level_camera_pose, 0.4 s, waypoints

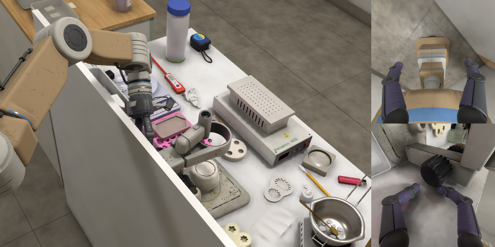R -38 842 739, 14 58 -80, 31 -79 -52, 34, tips 0 -37 146, 0 14 142. L -493 749 786, 0 100 0, 98 0 -17, 126, tips 0 75 146, 0 -74 147. Camera 1010, 5 70 71, 100 -7 0
R491710435514558420531421448034t500500500i500500500 L377687446500600500598500483126t500500500i500500500

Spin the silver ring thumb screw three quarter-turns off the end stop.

R491711436513559420532421447037i500505501
